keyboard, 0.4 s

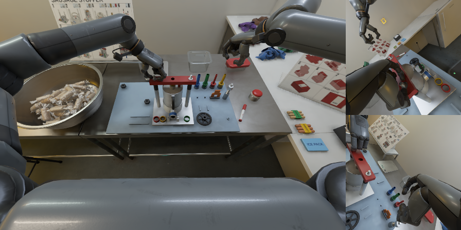R 245 324 465, 0 100 0, -44 0 90, 12, tips 17 26 108, 26 66 109, 6 44 74, -13 40 67. L -82 410 452, 1 100 0, -99 1 10, 11, tips 17 -26 107, 25 -64 108, 6 -44 71, -13 -40 63. Base. Head 0 58. Camera 656, 0 85 52, 100 0 0

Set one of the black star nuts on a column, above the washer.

R> x1 L> r7 thumb 0 1 1 index 0 -3 1 middle 0 0 5 ring 0 0 4
